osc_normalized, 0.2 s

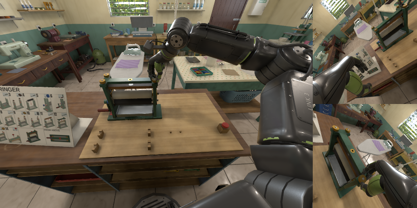R 536 -167 278, 0 0 -100, 96 28 0, 16, tips 16 35 123, 25 69 125, 5 63 124, -10 43 56, -22 42 51. L 353 331 339, 0 0 -100, -97 26 0, 40, tips 14 -20 124, 24 -74 126, 7 -75 125, -10 -40 66, -22 -40 59. Base. Head -18 42. Camera 105 -24 527, 70 -24 -67, -32 -95 0

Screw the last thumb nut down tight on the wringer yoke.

[-0.015, 0.024, -0.007, -0.002, 0.008, -0.581, 0.97, 0.000, -0.012, 0.001, 0.000, 0.000, 0.000, 0.000, 0.007, 0.003, 0.000, 0.000, 0.000, 0.000, 0.000, 0.000, 0.000, 0.000, 0.000, 0.000, 0.000, 0.000, 0.17, 0.000, 0.000, 0.000, 0.000, 0.000, 0.000, 0.000, 0.000, 0.000, 0.000, 0.000, 0.000, 0.000, 0.000, 0.000, 0.000, 0.000, 0.000, 0.000, 0.000]
